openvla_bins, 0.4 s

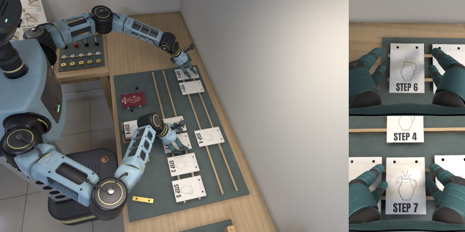R 24 107 992, 52 38 77, 23 80 -55, 78, tips 19 -47 131, 19 47 131, -19 48 131, -19 -47 131. L 82 -264 1231, 52 38 77, 23 80 -55, 86, tips 19 51 132, 19 -51 131, -19 -51 132, -19 51 131. Base. Camera 1711, 5 -57 -82

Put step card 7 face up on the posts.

128 129 130 128 128 128 179 128 128 128 128 127 128 128 126 129 128 130 129 128 128 128 128 128 128 198 128 128 128 128 128 128 128 128 128 128 128 128 128 128 128
